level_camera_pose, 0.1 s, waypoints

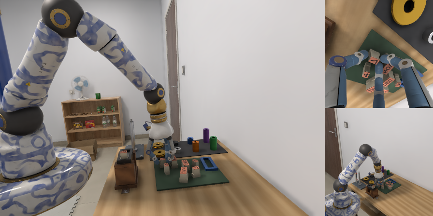R -4 303 604, 11 99 1, 97 -11 21, 23, tips 0 -34 147, 11 6 146, -11 6 146. Base. Camera 340, -1 18 98, 100 6 0
R499576401511599501597489521023t500500500i500500500m500500500 B500500500

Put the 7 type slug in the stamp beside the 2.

R499575401511599501597489521018t500506500i497498500m503498500
